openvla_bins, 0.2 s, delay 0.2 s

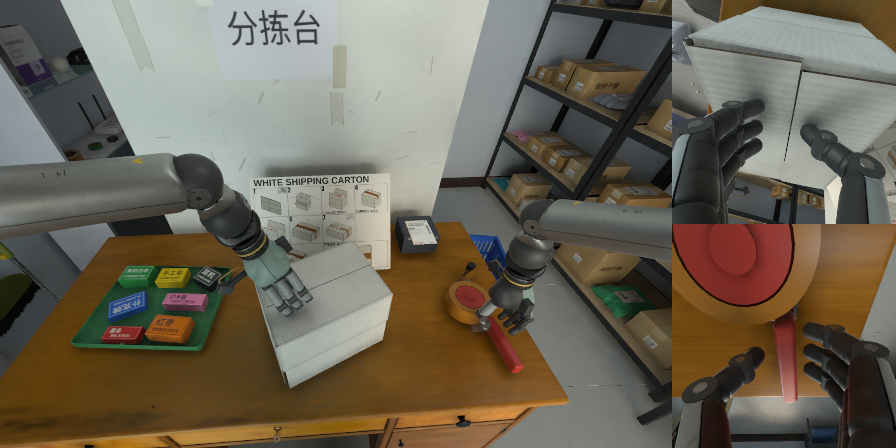R 400 247 726, 2 83 56, 99 -9 11, 38, tips 0 -29 145, 23 27 147, 0 27 147, -23 27 147. L -91 143 609, 35 69 64, -46 -46 76, 37, tips 0 26 144, 23 -27 146, 0 -29 146, -23 -29 146. Base. Head -11 40. Camera 718, 0 -76 -65

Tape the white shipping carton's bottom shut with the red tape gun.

128 131 131 128 128 128 78 128 128 128 128 128 128 128 128 128 128 128 128 128 128 128 128 128 128 84 128 128 128 128 128 128 128 128 128 128 128 128 128 128 128 128 128
